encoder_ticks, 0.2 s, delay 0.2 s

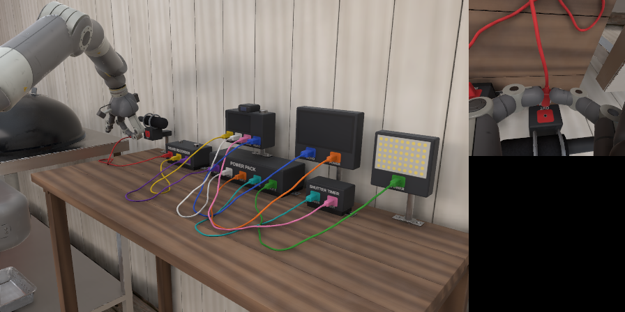R joints -25 56 27 58 -51 63 -53, 710 476 92, 31 14 -94, -2 99 14, 6, tips 0 -16 157, 30 121 160, 0 13 160, -30 126 155. Torso joints 723. Base. Camera -51 -783 392, 70 67 -25, 69 -72 0
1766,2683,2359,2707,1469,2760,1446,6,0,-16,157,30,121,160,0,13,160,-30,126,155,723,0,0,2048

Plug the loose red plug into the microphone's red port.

1754,2714,2350,2642,1464,2792,1418,0,0,-5,151,30,125,157,0,-6,148,-30,127,155,723,0,0,2048
